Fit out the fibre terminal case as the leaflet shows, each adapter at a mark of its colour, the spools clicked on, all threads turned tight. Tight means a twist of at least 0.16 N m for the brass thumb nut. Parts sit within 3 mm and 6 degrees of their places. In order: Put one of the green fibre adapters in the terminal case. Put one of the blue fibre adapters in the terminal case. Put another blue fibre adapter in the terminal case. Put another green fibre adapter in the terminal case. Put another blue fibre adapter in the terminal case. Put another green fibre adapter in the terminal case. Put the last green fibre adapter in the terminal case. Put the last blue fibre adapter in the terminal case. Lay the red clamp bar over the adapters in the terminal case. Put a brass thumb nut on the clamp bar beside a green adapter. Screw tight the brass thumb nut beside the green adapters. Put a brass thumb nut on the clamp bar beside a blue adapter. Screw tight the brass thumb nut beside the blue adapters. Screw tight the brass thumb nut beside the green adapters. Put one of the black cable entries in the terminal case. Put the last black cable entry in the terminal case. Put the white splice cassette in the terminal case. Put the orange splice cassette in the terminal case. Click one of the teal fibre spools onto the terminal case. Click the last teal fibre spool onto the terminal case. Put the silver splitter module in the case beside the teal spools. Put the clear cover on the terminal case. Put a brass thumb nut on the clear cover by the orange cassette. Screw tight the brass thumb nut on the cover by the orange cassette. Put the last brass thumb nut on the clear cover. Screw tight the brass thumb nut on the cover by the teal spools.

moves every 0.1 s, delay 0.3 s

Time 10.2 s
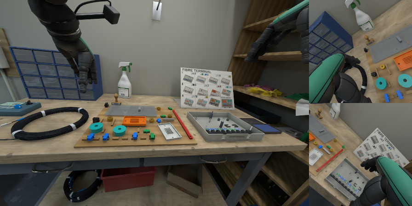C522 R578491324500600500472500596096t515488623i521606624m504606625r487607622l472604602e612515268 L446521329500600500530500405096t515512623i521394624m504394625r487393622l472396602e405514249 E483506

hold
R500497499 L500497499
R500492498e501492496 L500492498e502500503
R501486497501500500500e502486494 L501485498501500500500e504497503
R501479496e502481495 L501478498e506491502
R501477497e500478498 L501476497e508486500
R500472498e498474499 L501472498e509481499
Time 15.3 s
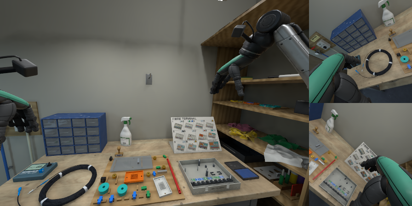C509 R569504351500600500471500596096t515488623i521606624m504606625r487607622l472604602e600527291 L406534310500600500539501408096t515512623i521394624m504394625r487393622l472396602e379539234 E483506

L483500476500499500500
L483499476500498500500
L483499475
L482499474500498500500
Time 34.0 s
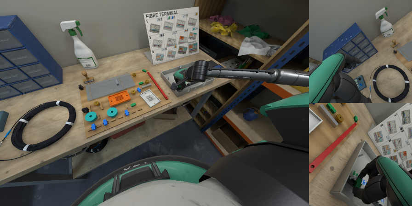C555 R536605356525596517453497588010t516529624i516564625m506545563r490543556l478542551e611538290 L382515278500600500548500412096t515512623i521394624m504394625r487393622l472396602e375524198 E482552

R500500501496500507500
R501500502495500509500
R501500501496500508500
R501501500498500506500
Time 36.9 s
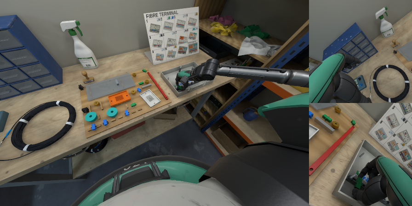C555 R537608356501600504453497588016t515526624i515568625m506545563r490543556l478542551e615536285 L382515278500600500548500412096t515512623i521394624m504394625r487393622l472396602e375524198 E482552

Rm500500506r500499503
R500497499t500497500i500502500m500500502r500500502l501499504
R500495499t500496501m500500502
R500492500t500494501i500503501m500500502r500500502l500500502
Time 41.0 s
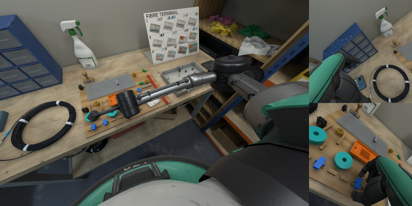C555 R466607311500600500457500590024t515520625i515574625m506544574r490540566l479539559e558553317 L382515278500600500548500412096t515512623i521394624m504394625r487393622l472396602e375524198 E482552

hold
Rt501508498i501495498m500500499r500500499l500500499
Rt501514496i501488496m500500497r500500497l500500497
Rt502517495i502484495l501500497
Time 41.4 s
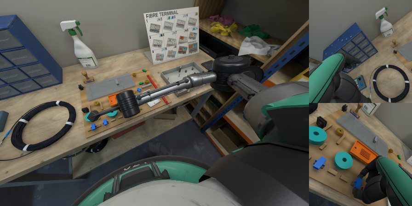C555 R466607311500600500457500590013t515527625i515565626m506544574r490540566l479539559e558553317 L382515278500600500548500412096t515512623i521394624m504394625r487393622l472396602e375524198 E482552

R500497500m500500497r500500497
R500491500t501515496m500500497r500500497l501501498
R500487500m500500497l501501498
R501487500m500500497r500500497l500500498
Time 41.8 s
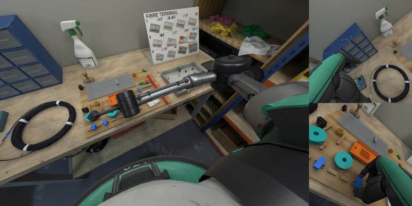C555 R466607311500600500457500590010t515530624i515565625m506544572r490540563l479539557e558553317 L382515278500600500548500412096t515512623i521394624m504394625r487393622l472396602e375524198 E482552

R501490500m500500497r500500497l500500498
R500494500
Rm500500497r500501498l500501498
hold
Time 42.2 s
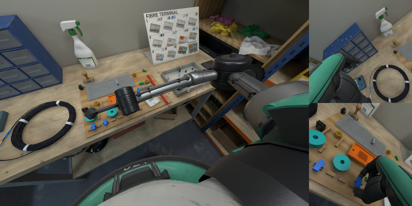C555 R466603311500600500457500590009t515530624i515565625m507544568r490540560l479540555e558551317 L382515278500600500548500412096t515512623i521394624m504394625r487393622l472396602e375524198 E482552

hold
R508490505500500499500m500501498r499501499l500501499e506491501
R518482511501500498500e517485501
R531484519502500497500e532484498
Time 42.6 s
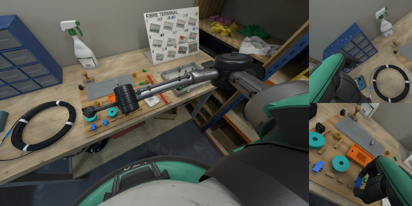C555 R466601311500600500457500590009t515530624i515565625m507544565r491541558l479540552e558551318 L382515278500600500548500412096t515512623i521394624m504394625r487393622l472396602e375524198 E482552

R542492524502500496500r500501499e543487493
R548497527502500496500e549488488
R548498529503499496500e550487484
R548499529503499496500
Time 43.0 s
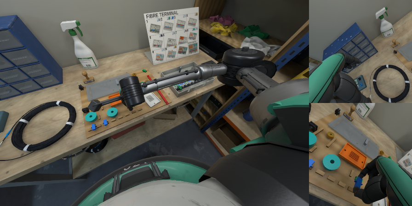C555 R473597316502600502457499590010t515530624i515565625m507545563r490541557l478541551e565547318 L382515278500600500548500412096t515512623i521394624m504394625r487393622l472396602e376524198 E482552

R548500529503499496500
R548500528503500496500
R548500528503500495500
R548500529503500495500
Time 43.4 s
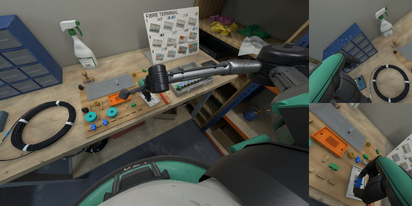C555 R490595326507600505456498590010t515530624i515565625m507545563r490542556l478541551e586541312 L382515278500600500548500412096t515512623i521394624m504394625r487393622l472396602e375524198 E482552

R547500529503500496500
R547500529503499496500
R548501529503499496500
R547504528503500496500
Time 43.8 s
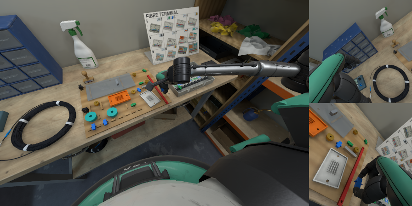C555 R513596340514598510455498589010t515530624i515565625m507545563r490542556l478541551e602538301 L382515278500600500548500412096t515512623i521394624m504394625r487393622l472396602e375524198 E482552

R544508526503500497500
R532516519502500497500
R519521511
R507516504501500499500
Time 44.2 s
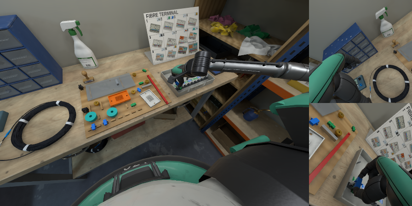C555 R533596353520597514454497589010t515530624i515565625m507545563r490542556l478541551e612535290 L382515278500600500548500412096t515512623i521394624m504394625r487393622l472396602e375524198 E482552

hold
hold
hold
R500502499
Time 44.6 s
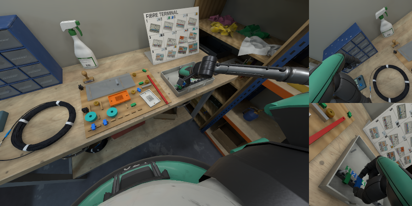C555 R542603359523596516454496589010t515530624i515565625m507545563r490542556l478541551e614535286 L382515278500600500548500412096t515512623i521394624m504394625r487393622l472396602e375524198 E482552

R499504498500500499500
R499504499
R499502499
R500502500
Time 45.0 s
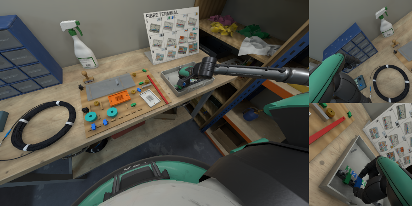C555 R542603359523596516454496589010t515530624i515565625m507545563r490542556l478541551e614536286 L382515278500600500548500412096t515512623i521394624m504394625r487393622l472396602e375524198 E482552

R500501501
R500501501
hold
R500500500499500501500
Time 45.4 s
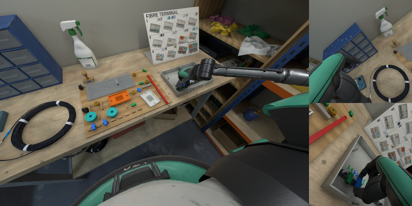C555 R542605358524596516454496589010t515530624i515565625m507545563r490542556l478541551e613536287 L382515278500600500548500412096t515512623i521394624m504394625r487393622l472396602e375524198 E482552

R500500499499500502500
R501500499499500503500
R501501499498500504500
R501501501496500507500
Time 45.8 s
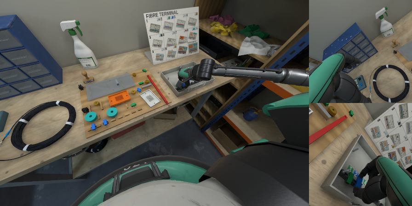C555 R542605359523596516454497589010t515530624i515565625m507545563r490542556l478541551e613536287 L382515278500600500548500412096t515512623i521394624m504394625r487393622l472396602e375524198 E482552

R501501501495500509500
R501500501496500508500
R501500500498500506500
R501502500498500506500
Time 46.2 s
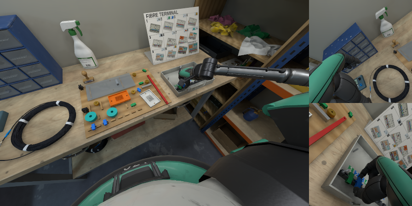C555 R542605358519597513454497589010t514530624i515565625m507545563r490542556l478541551e614535286 L382515278500600500548500412096t515512623i521394624m504394625r487393622l472396602e375524198 E482552

R501503501497500506500
R501504501496500507500
R501503501497500506500
R501502500498500504500
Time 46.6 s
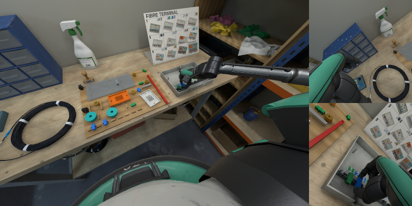C555 R542606359507599508454496589010t514530624i515565625m507545563r490542556l478541551e616535283 L382515278500600500548500412096t515512623i521394624m504394625r487393622l472396602e375524198 E482552

hold
R500500500t503515496r500501499
hold
Rt502511497i501489497
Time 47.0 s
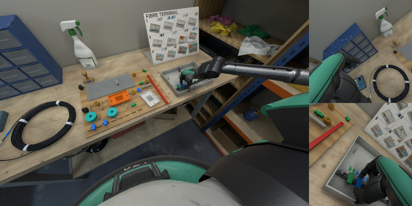C555 R542608359500600503455497589010t514530624i515565625m507545563r490542556l478541551e616534283 L382515278500600500548500412096t515512623i521394624m504394625r487393622l472396602e375524198 E482552

Rt500504499i500496499r500499500
Rt499500500i500501500
Rt499499500i500501500
Rt500498500i501502500
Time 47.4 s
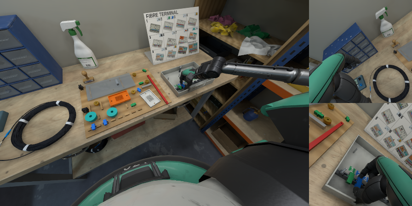C555 R543608359499600503455497589010t515530624i515565625m507545563r490543556l478541551e616534282 L382515278500600500548500412096t515512623i521394624m504394625r487393622l472396602e375524198 E482552

Rt500498500i500502500
Rt500497500i500503500
Rt500496500i500502500m500499502r500499502l500499501
Ri500501500m500499506r500499506l500499503
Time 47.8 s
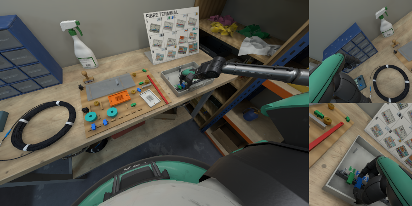C555 R543608359499600503455497589013t514528624i515567625m507545563r490542556l478541551e616535283 L382515278500600500548500412096t515512623i521394624m504394625r487393622l472396602e375524198 E482552

Rt501498500r500499505l500499503
Rt501499500i500501500m500500506l501499505
Rm500500505r500500502
R500498500t501497500i500502500m500499503r500500503l501499504
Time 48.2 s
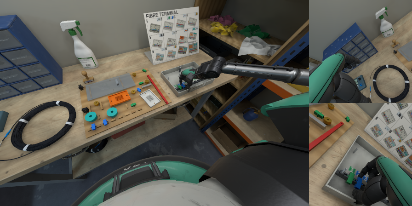C555 R543608359499600503455497589018t514524624i515570625m507544566r490541560l478540553e616535283 L382515278500600500548500412096t515512623i521394624m504394625r487393622l472396602e375524198 E482552

R500496500t501496500m500500502l500500502
R500493500t501495500i500503500m500500502r500500502l500500502
R500491500t501495500r500500502
R499488500t500499500i500501500
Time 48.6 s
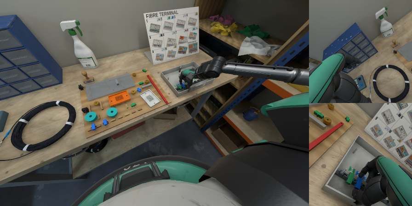C555 R543607359499600503455497589019t515523624i515571625m507543572r490540563l479539558e616534282 L382515278500600500548500412096t515512623i521394624m504394625r487393622l472396602e375524198 E482552

R493481499t500506500i500495500
R484475498499500502500t500503500i500499500
R468479497498499504500t500504500i500497500
R454487496497499505500t500499500i500501500e486501525
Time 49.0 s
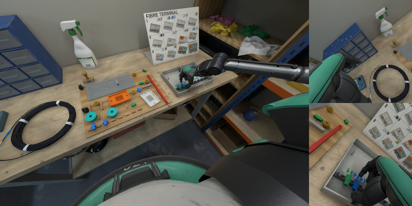C555 R542604359499600503455497589025t516519624i515574625m507544574r490540565l479539559e617534282 L382515278500600500548500412096t515512623i521394624m504394625r487393622l472396602e375524198 E482552

R446495495496498505500
R444497496496498506500t499499500
R444501494495499506500
R445500495496499506500
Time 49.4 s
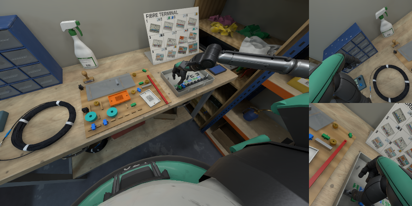C555 R530596357494600500454497589019t516523624i515571625m507544574r490540566l479539559e613534287 L382515278500600500548500412096t515512623i521394624m504394625r487393622l472396602e375524198 E482552

R445499495497499506500
R445500495496499506500e466506528
R445503495496499506500e465506526
R448506495497499506500e465508522
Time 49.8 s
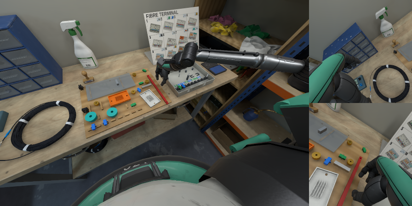C555 R504596354485599493452499588020t515522624i515572625m507544574r490540566l479539559e602537300 L382515278500600500548500412096t515512623i521394624m504394625r487393622l472396602e375524198 E482552

R462514496498499505500
R477517498
R490514498499500501500
hold
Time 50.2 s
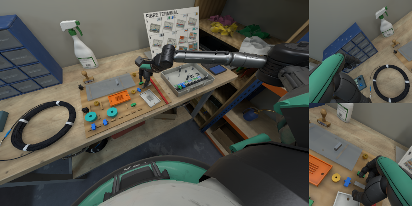C555 R481597352478597487451500587020t515522624i515572625m507544574r490540566l479539559e588540311 L382515278500600500548500412096t515512623i521394624m504394625r487393622l472396602e375524198 E482552

hold
hold
R500508500
R500515500
R501517500
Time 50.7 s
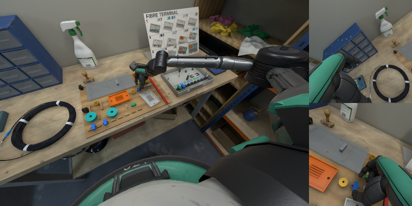C555 R477602351476596486451500587020t515522624i515572625m507544574r490540566l479539559e583543313 L382515278500600500548500412096t515512623i521394624m504394625r487393622l472396602e375524198 E482552

R501514500
R500509499
hold
hold
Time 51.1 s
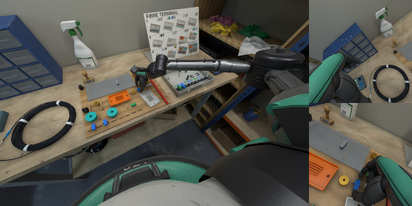C555 R477607351476596486451500587020t515522624i515572625m507544574r490540566l479539559e582545313 L382515278500600500548500412096t515512623i521394624m504394625r487393622l472396602e375524198 E482552

Rt501502500i500498500
Rt501504500i500493500
Ri500491500
Rt500504500i500496500
Rt500503500i500495500
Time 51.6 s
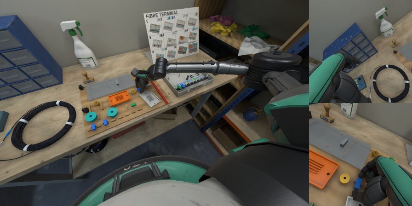C555 R477609351476596486451500587020t515522624i515571625m507544574r490540566l479539559e582546313 L382515278500600500548500412096t515512623i521394624m504394625r487393622l472396602e375524198 E482552

Ri500496499
Rt500508498i501490497m500500498r500500498l500500498
Rt501514496i502484495m500500497r500500497
R501500500t501516495i502484495l501500497
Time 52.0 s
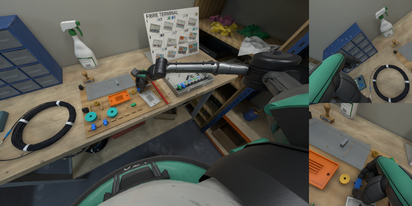C555 R477609351476596487451500587014t515526624i515566626m507544574r490540566l479539559e582546313 L382515278500600500548500412096t515512623i521394624m504394625r487393622l472396602e375524198 E482552

R501496500t501516496m500500497r500500497
R500490501t501513497i502488497m500500497r500500497l501501498
R500486500t500508498i501493498m500500497l500500498
R500487500t500506499i501494499m500500497r500500497l500500498
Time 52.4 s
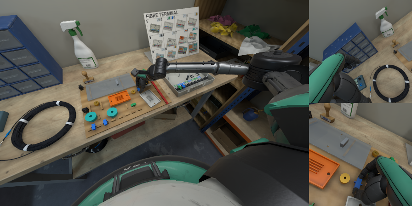C555 R477609351476596486451500587011t515528624i515564625m507544571r490540563l479539557e582546313 L382515278500600500548500412096t515512623i521394624m504394625r487393622l472396602e375524198 E482552

R500491500m500500497l500500498
Rm500500497r499501497l500501498
Rm500500497l500501498
hold
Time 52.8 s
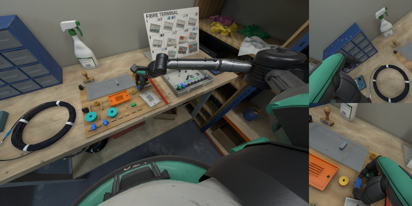C555 R477604351476596486451500587012t515527624i515564625m507544568r491540560l479540555e583545313 L382515278500600500548500412096t515512623i521394624m504394625r487393622l472396602e375524198 E482552

R501498500
R506489500m499501499r500502499l500501499
R513479502501501499500
R528479504501501497500e521485491
R542486506501501495500e527485486
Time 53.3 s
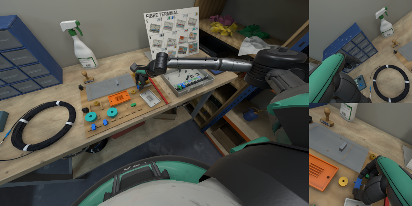C555 R477603351476596486451500587012t515527624i515564625m507544564r490541557l478541552e583544313 L382515278500600500548500412096t515512623i521394624m504394625r487393622l472396602e375524198 E482552

R550494506501502495500t501508498i501493498e530489481
R552498506501502494500t501509498i501491498e531491478
R552499507501501494500t501511497i501489497e527492478
R552500508501501494500t502513496i502488496e525493477
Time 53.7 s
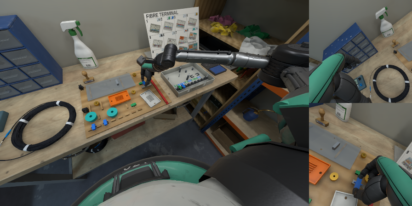C555 R488596353480597488452501588012t515527624i515564625m506545563r490543556l478542551e591539309 L382515278500600500548500412096t515512623i521394624m504394625r487393622l472396602e376524198 E482552

R551500507501501494500t502511497i502490497
R552499507501502494500t501506499i501494499
R552500507501502494500
R552501507501501494500
